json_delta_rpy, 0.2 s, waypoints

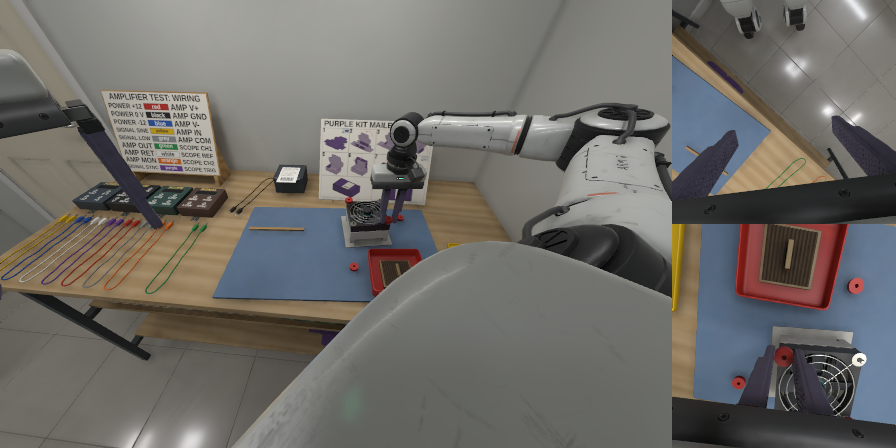R 359 -532 106, 0 0 -100, 72 70 0, 25. L 441 15 363, 0 0 -100, 0 100 0, 128. Base. Head -47 43. Camera 127 -60 548, 50 -53 -68, -73 -69 0

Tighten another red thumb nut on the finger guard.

{"right": {"position": {"x": -0.6, "y": 0.9, "z": 0.1}, "rotation": {"roll": 0.0, "pitch": 0.0, "yaw": -27.5}, "grip": 0.00}, "left": {"position": {"x": -0.3, "y": 0.1, "z": 0.1}}}
